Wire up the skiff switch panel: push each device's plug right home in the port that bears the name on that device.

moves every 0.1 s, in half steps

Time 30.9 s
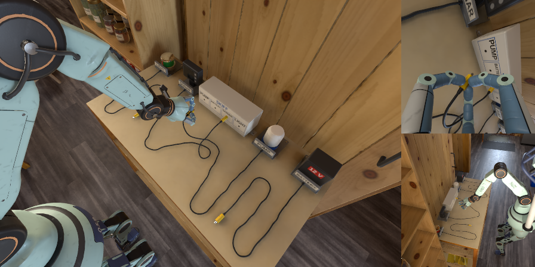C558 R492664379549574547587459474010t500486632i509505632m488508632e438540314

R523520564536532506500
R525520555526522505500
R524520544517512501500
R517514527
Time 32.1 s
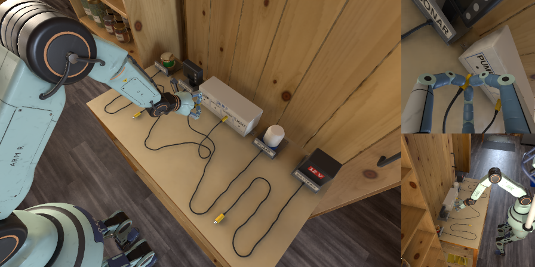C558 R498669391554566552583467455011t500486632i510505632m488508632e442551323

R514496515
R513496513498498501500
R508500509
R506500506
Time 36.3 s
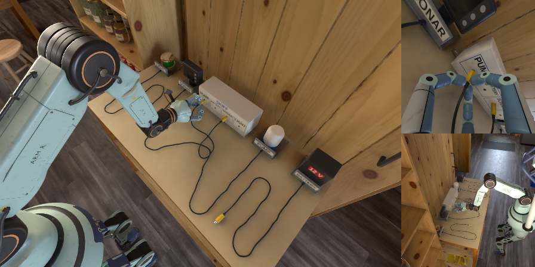C558 R500670393568535565572452450009t500488632i511506632m488507633e446564330

Rt500502500i501500500m501500500
Rt500504496i493496494m508496494
Rt500509492i486492488m514492487
Rt500510492m515491487
Rt500510493m514492488
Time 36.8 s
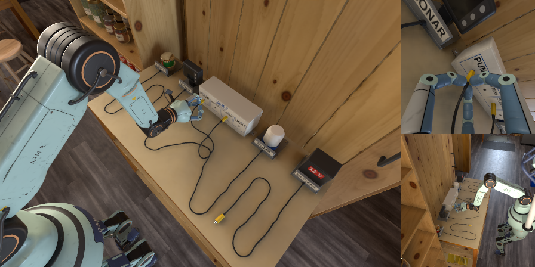C558 R500670393568535565572452450009t500488632i510506632m489506633e446564330

R502496503i487493490
R506494506
R511496510i486492489m515492487
R513498513t500512492i485492488m517491486
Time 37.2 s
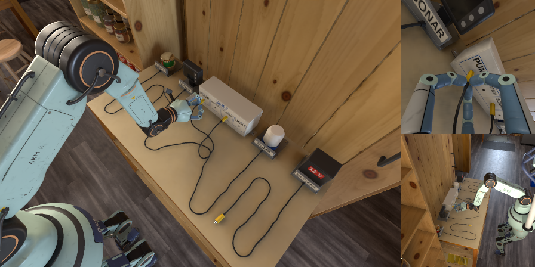C558 R500669393568535565572452450008t500488632i510506632m488506633e445564330

R515498517t500513490i483491486m519490484
R515498517i483490486m520490483
R515500512
Rt500510493i486492489m515492488
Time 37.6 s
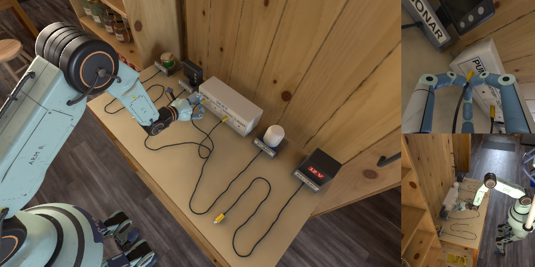C558 R501669394568535565573452450009t500488632i510506631m488506632e446564330

Rt500504498i495497497m506497497
R512500512t500499500i501501500m499501500
R509500506t500497500i503502500m497502500
R505500504t500495501i505503501m496503501
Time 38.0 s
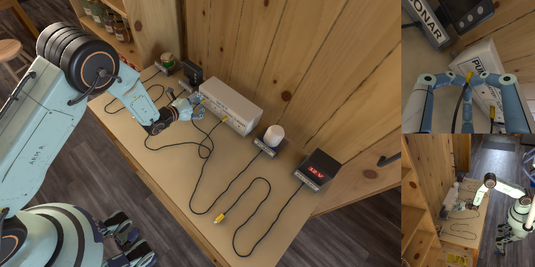C558 R501669394568535565572452450012t500486631i511506631m486506632e446564330

R500502500t500491501i508505501m493506501
R495504496t500491501i506504501
Rt500496500m497503500
R499500498
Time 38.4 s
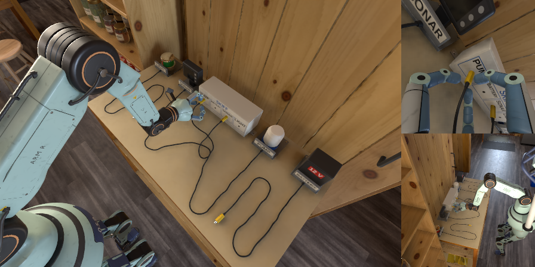C558 R501669394568535565572452450027t500478632i518511632m481511632e446564330

hold
hold
R495496496
R491492494
R488484488
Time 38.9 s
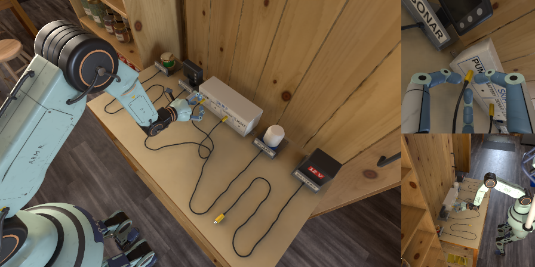C558 R500668393568535565572452450027t500478632i518511632m481511632e445563330

R485478483
R484468470494498499500
R487464456485496498500
R497468441471492494500
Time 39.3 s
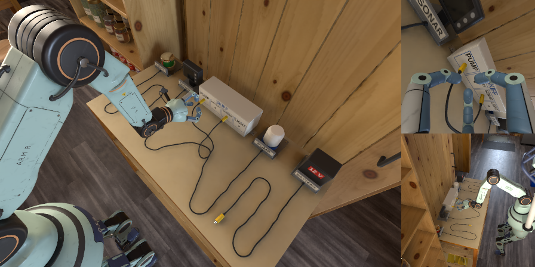C558 R497661385567539563573448456027t500478632i518511632m481511632e443555325

R503474432457488491500
R511478430447482490500
R513484429440476490500
R517488428440472490500
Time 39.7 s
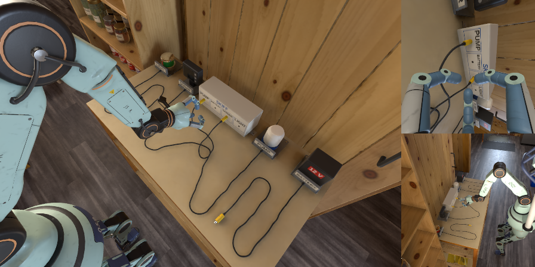C558 R499658369561558554572431492027t500478632i518511632m481511632e441541313

R518490430441468492500
R517492433442466493500
R517494433443462495500
R520496436447460497500
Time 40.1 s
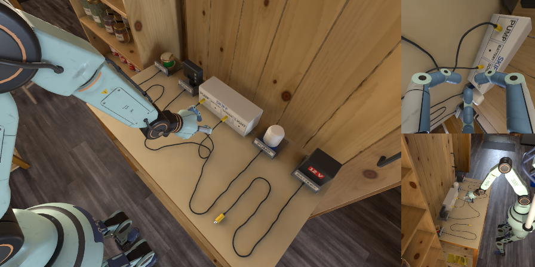C558 R502657354551575542564434540027t500478632i518511632m481511632e440533302

R521498435448458499500
R521498438450458503500
R521498438451456504500
R523500439454454505500
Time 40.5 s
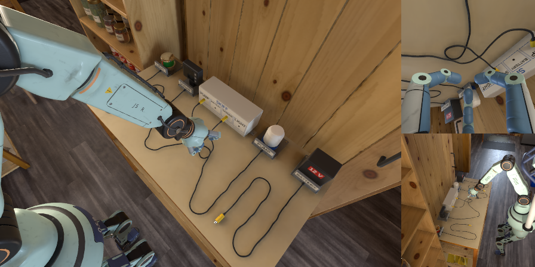C558 R505657340539588526544457579027t500478632i518511632m481511632e440530296

R523502441459454509500
R523504441462452514500
R522504440460448515500
R522506440462446519500
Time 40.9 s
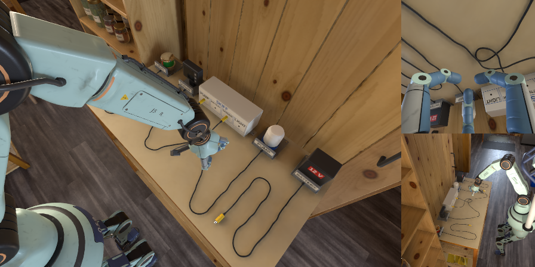C558 R510657327522597511513486598027t500478632i518511632m481511632e444531293

R522506440464446522500
R523508441468446524500
R523508441470444528500
R523510441475444532500
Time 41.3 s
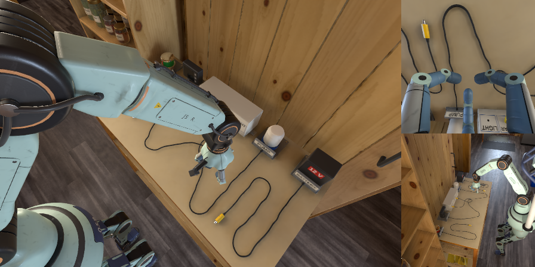C558 R514659314501600494472506596027t500478632i518511632m481511632e452537292

R521512442479446534500
R521514442483446537500
R521516442485448540500
R523518441490450544500
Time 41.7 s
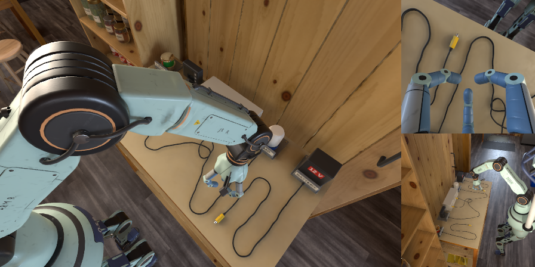C558 R517662301478595479435502576027t500478632i518511632m481511632e464548292

R523522441493450546500
R519524446497456544500
R515526451499464540500
R509528461501472532500
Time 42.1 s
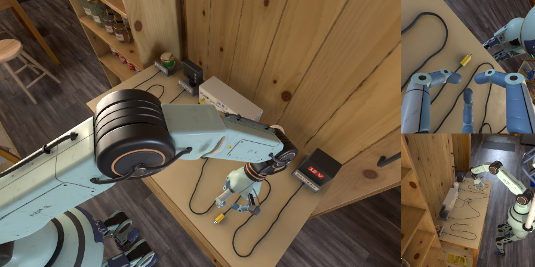C558 R521666289457584468418479553027t500478632i518511632m481511632e476565290

R507528472501480525500
R503522482501488516500
R500516493500496507500
R499508498
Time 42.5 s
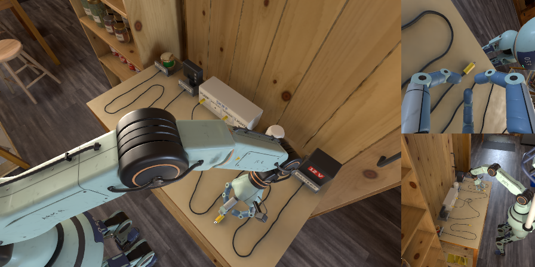C558 R521671286451580465417470547027t500478632i518511632m481511632e481574289

hold
hold
R488504488500496500500
R476510477500494500500
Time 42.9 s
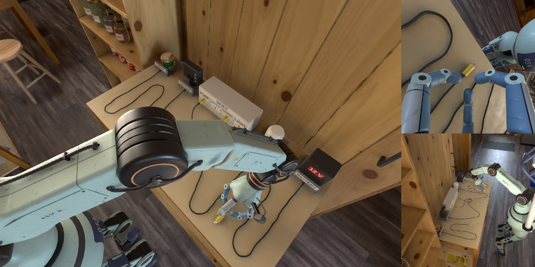C558 R519671284452580464416470546027t500478632i518511632m481511632e480573289

R476516477500494500500
R482520483500494500500
R488524488
R493524493500496500500t500505500i496498500m504497500
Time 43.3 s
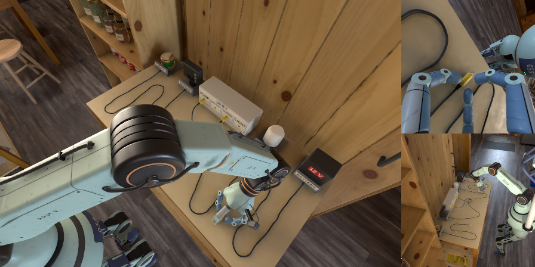C558 R516676281453580463415470543027t500478632i518511632m481511632e480571288

R497520495
R499512498t500505500i496498500
R500508500t500504500i496497500m504498500
R500510500i496497500m504497500
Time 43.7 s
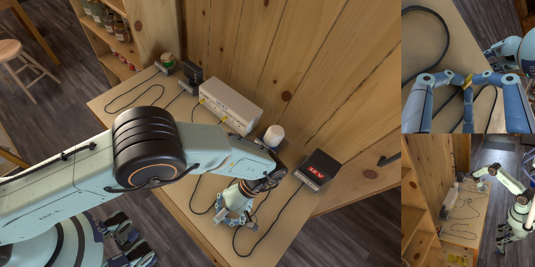C558 R516678280454580462414470542016t500484632i513508632m486509632e480572288

R498510501t500503500i496497500
R498512501t500499501i498499500m499499500
Rt500502499i496498498m503497498
Ri495497497m503497497
hold
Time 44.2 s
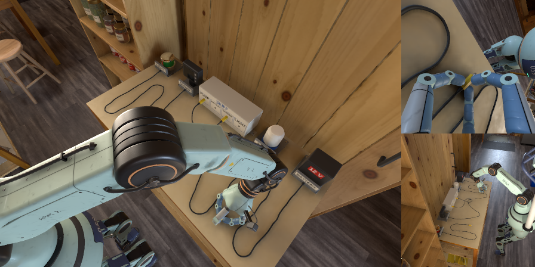C558 R516678280454580462414470542013t500485632i513507632m488509632e480572288

R497510499
R497504499i496498499
R497498499
R498490501
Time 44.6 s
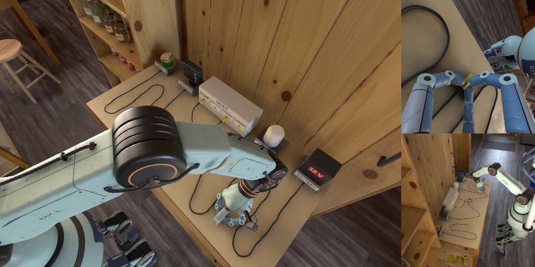C558 R516678280454580462414470542012t500485632i510506631m488509632e480572288

R500480500t500503498m504496497
R500474500t500505497i497499499m506495496
R499474498t500506497m507494496
R500482500t500506496i497498499m507493495
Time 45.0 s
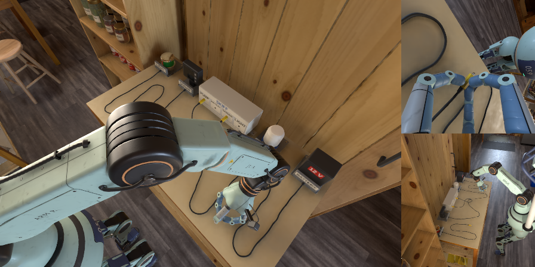C558 R516673280453580462414470542010t500485632i509505630m488509632e479569288

Rm507493494
hold
hold
hold
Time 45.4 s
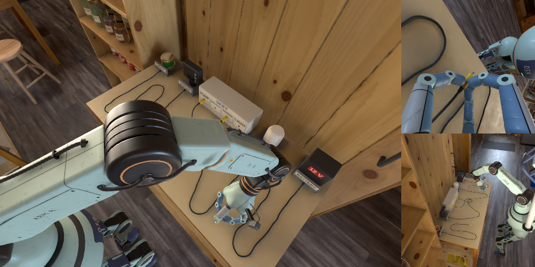C558 R516672280453580462414470542009t500485632i508504630m489509632e479568288

Rt500507496m507492494
hold
Rt500507495i499499500m507491493
hold
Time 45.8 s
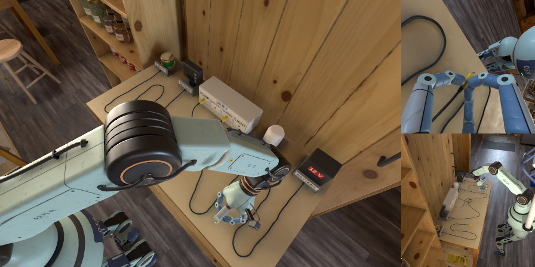C558 R516672280453580462414470542009t500486633i508504630m489508633e479568288

hold
R497484507499506491500
R495468515497514483500i500500501
R491464527495522473500
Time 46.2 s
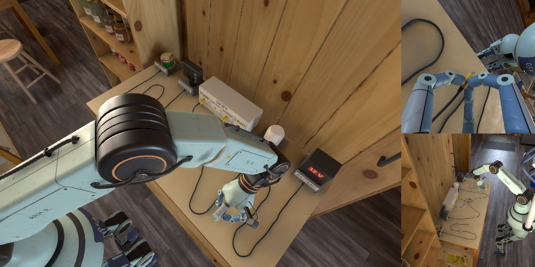C558 R515669282456582463415475546009t500486633i508504630m489508633e476564288

R490470537495532465500
R488474545496540460500
R486478551500546458500t500508494i501501502m507490492
R486482553503550458500m507489492
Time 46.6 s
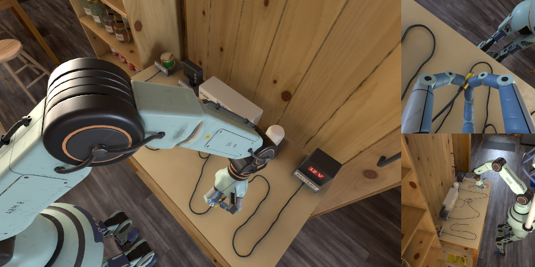C558 R513664291472592471428501570009t500485633i508504631m489509633e467550290

R485486552504552460500
R488488552507554463500t500509493i499500501m508489491
R486490553511554465500
R486492553513554468500i498499500
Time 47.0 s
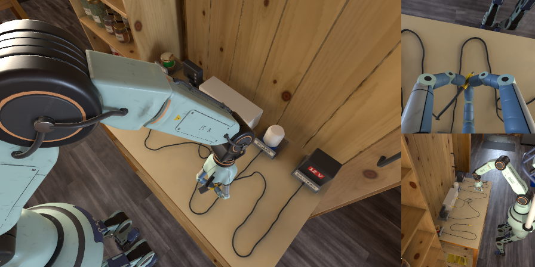C558 R511661303490598482463513592010t500486633i509505632m489509633e457541291

R488494552516556469500i497498499m509488490
R488496552520558471500t500510492i497498498m510487489
R489496554522558475500
R489496554524556478500m509487489
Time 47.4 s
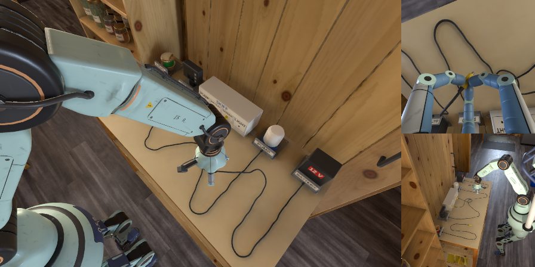C558 R509660315507600496507504600010t500485633i509505632m489508633e449535292

R487498555526556482500
R488498557529556482500
R490500556531556486500
R490500556533556489500i498498499
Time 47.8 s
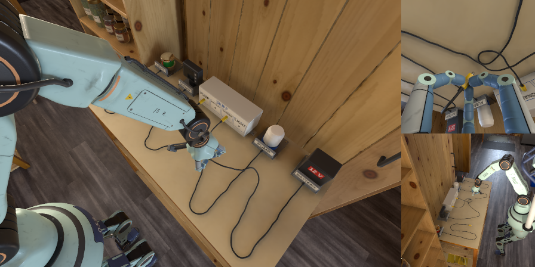C558 R507660328522597509547481587010t500485633i509505632m488508633e445532294

R491502557536556490500
R491504557538554493500
R489504558537552496500
R490506560538552498500i499499500
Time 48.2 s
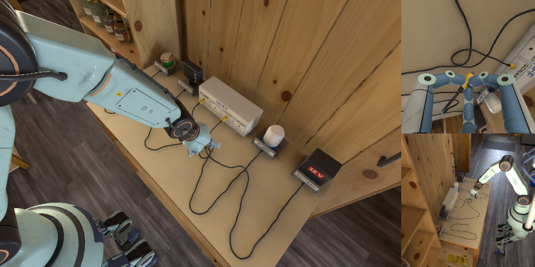C558 R505661340534591523574459553010t500485633i509505632m488508633e442532297

R492506564542552500500
R493508568546552502500
R493508572548550506500
R495512576552548508500
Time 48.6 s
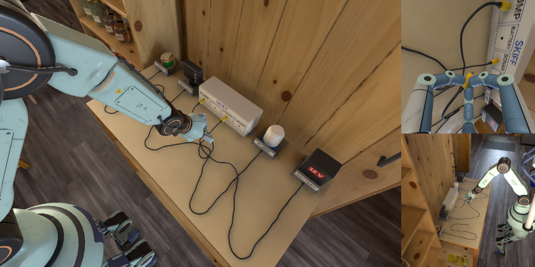C558 R504662355544582536587451505010t500485632i509505632m488508633e443536303

R499514575552546508500
R505518577550540509500
R509520572543532509500
R515522563532522506500
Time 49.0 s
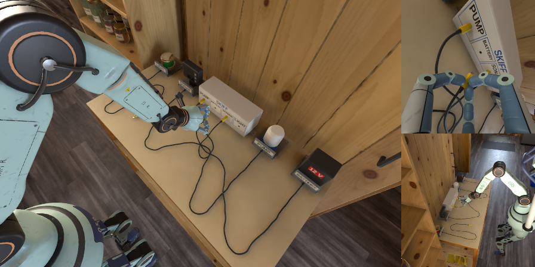C558 R505665371552570548585462463010t500485632i509505632m488508633e445544312

R520520551520510502500
R517514532509504499500
R509508515
Rt500507495i500500501m506490493
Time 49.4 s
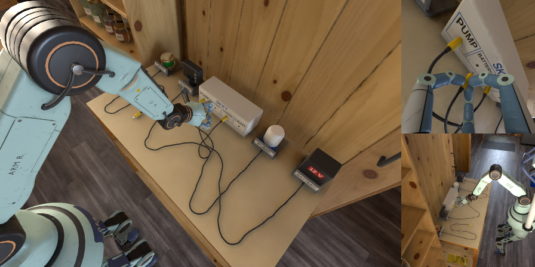C558 R509668379555566551583467455010t500485632i509505632m488508633e448549317

hold
Rm507490492
Rt500508494
hold
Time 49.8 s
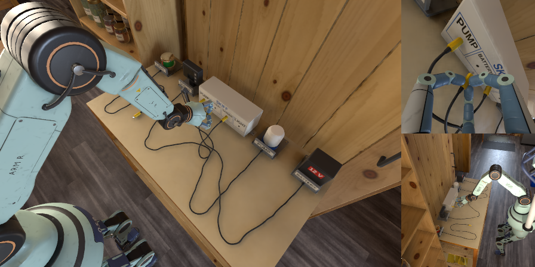C558 R509668379555566551583467455010t500485632i509505632m488508633e448550317

R505500504
R510500508
R512500512
R512500512502498499500
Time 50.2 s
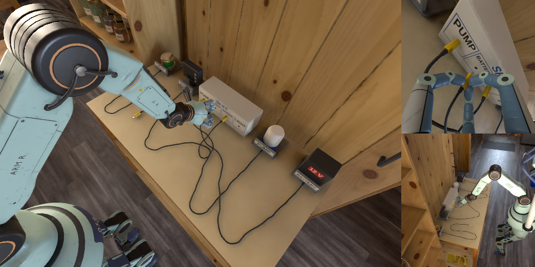C558 R511668380555566551583467455010t500485632i509505632m488508633e448550317

R510500508
R506500506
R506500506
R506500506
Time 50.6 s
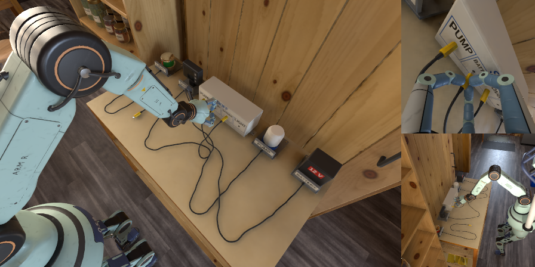C558 R512668382554566552583466456010t500485632i509505632m488508633e449551317

R506500506506500494500
R506500506513500487500
R504500507517500482500i499498499m508489491
R504500507522500479500t500509494i497497498m509489491
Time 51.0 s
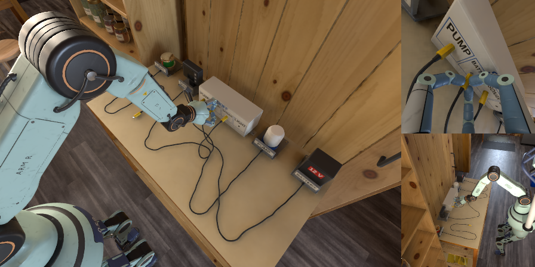C558 R513668383559557557580464453010t500485632i509505633m488508632e450554319

R504500507523500476500i496497497m510489491
R505500504523500476500
R505498504516500483500t500509495i491496492m512493492
R505498504509500492500
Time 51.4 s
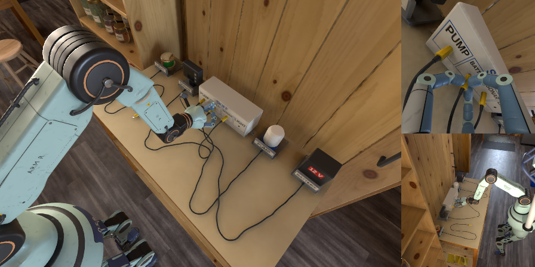C558 R513668383566540564575459448009t500485632i507503631m487507632e453561322

R503498505
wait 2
Ri493497495
Rt500506496i497499497m509494494
Rt500500499i504503501m501498498
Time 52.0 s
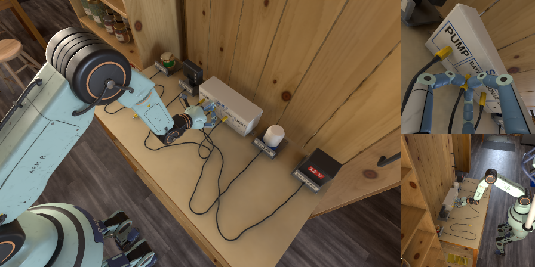C558 R513668383566538564575460447008t500485632i507503629m488508632e453562322

Rt500495500i510506503m496502500
Rt500494501i512507504m494502501
R501500502t500494501i509505502m494503501
Rt500496501
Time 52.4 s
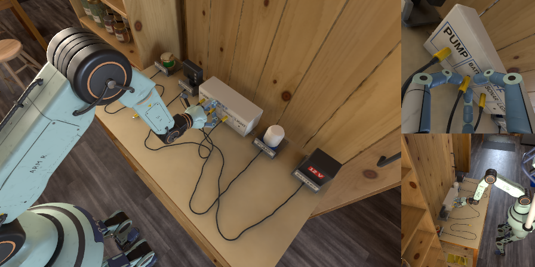C558 R514668384567538564574460447024t500480632i517510632m482510633e453562322

Rt500497500i501501500m499501500
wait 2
R499502498
R498502497499500498500t500500501
R496502498
